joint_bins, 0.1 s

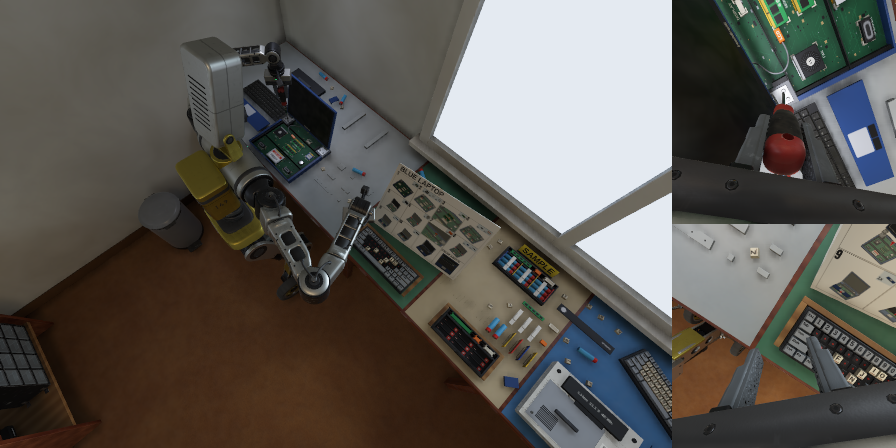R joints 72 102 -78 130 95 -70 -22, 304 -356 173, 16 20 -97, 76 -65 0, 48. L joints 85 68 -82 102 90 -94 -93, 427 339 193, -1 -2 -100, -79 61 0, 32. Torso joints 397. Base. Camera -53 -726 1268, 23 34 -91, 79 -61 -2

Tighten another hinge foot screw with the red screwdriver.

128 128 128 128 128 128 128 111 126 128 128 128 127 130 135 68 128 128 128 128
